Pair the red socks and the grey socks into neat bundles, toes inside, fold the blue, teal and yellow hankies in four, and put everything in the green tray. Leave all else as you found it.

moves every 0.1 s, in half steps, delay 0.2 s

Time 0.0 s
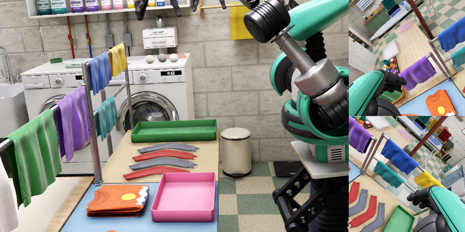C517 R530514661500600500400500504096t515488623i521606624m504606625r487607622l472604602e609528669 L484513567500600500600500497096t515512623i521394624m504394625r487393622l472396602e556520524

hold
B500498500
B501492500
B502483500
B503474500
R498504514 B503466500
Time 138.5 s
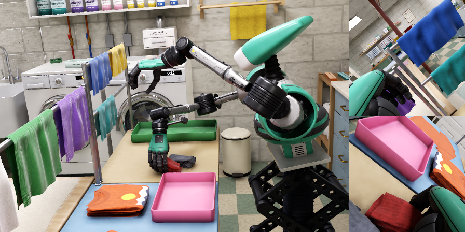C517 R473664619500600500491500400020t515529624i521563625m504563625r487558622l472560609e523627709 L462575592459591512587542475033t515477624i521430625m504429626r488429622l473426609e554573519

Rm500499500r500498500l501499500
Rt500502500i500498500
Rm500499500l500499500
Rl500499500
Rm500498500r500499500l500498500
Rt500502500i500498500
Rr500498500
Rt500503500l500499500
Rt500503499i500498499m500499499r500498500l500499500
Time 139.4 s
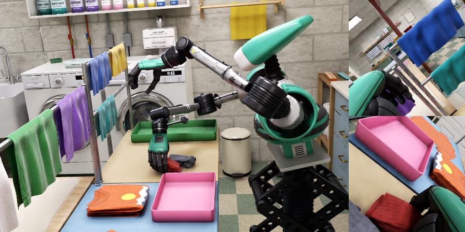C517 R473664619500600500491500400016t515530625i521561626m504560626r487555622l473557609e523627709 L462575592459591512587542475033t515477624i521430625m504429626r488429622l473426609e554573519

Rt500503499l500499500
Rm500498500l500499500
R502502499
Rm500499500
Rt500502500
hold
Ri500499500
hold
R500496500
R500488500
R500480500
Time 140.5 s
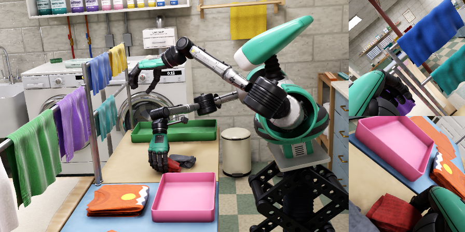C517 R473664619500600500491500400013t515531625i521560625m504558625r487554622l472555609e523627709 L462575592459591512587542475033t515477624i521430625m504429626r488429622l473426609e554573519

R500476500
R500472500
R500472500
R500474500
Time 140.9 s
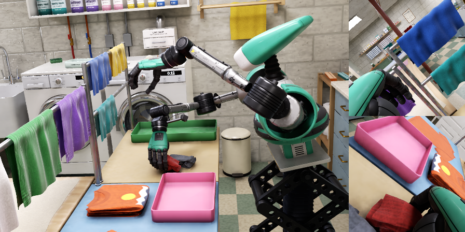C517 R473660619500600500491500400012t515532625i521560625m504558625r487554622l472555609e523625709 L462575592459591512587542475033t515477624i521430625m504429626r488429622l473426609e554573519

R502476499
R502476499
R500480500
hold
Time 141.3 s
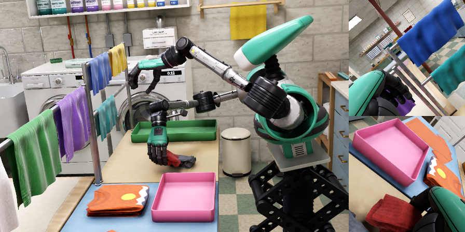C517 R473655619500600500491500400012t515532625i521560625m504558625r487554622l472555609e522623708 L462575592459591512587542475033t515477624i521430625m504429626r488429622l473426609e554573519

hold
hold
R507486515
R513474528e507486528
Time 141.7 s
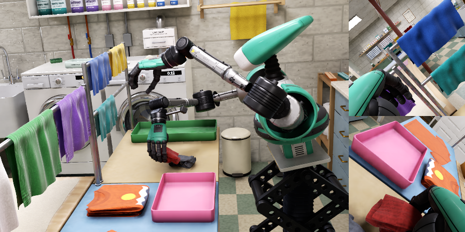C517 R473653619500600500491500400012t515532625i521560625m504558625r487554622l472555609e522623708 L462575592459591512587542475033t515477624i521430625m504429626r488429622l473426609e554573519

R514464540
R517464543
R519468549
R521474555
